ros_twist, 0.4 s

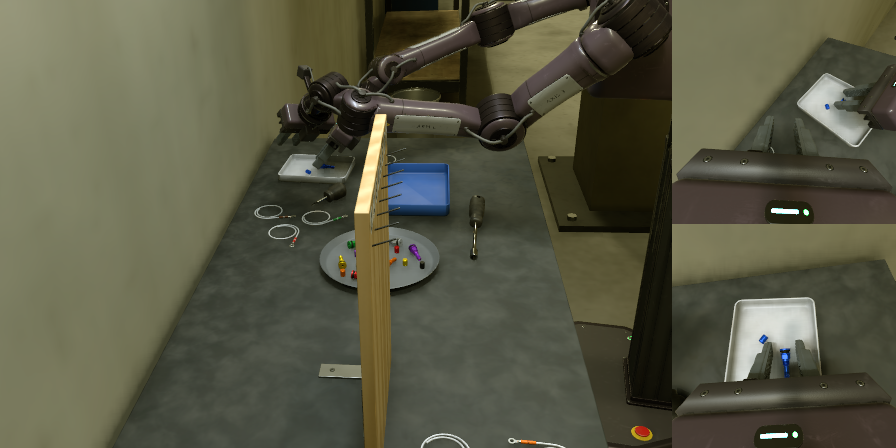R 742 30 28, 63 7 -77, 12 -99 0, 32. L 758 189 145, 62 -40 -68, -70 -67 -25, 28. Base. Camera 210 1583 737, 27 -84 -48, -96 -28 -5

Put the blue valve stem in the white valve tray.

right_twist: {linear: {x: -0.038, y: -0.015, z: 0.149}, angular: {x: 0.00, y: 0.00, z: 0.00}}
right_gripper: {position: 0.032}
left_twist: {linear: {x: 0.000, y: 0.000, z: 0.000}, angular: {x: 0.00, y: 0.00, z: 0.00}}
left_gripper: {position: 0.028}
cmd_vel: {linear: {x: 0.000, y: 0.000}, angular: {z: 0.000}}
